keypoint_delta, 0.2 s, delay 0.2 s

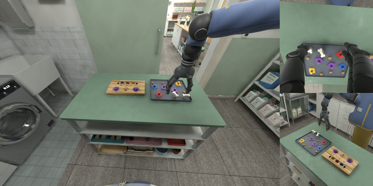R 251 413 491, 0 100 0, -100 0 6, 109, tips 0 -66 184, 15 65 184, -15 65 184. Base. Camera 557, 0 67 75, 100 0 0

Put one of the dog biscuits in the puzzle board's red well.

R500500500453500503547500497t500521501i500471500m500471500 B500500500
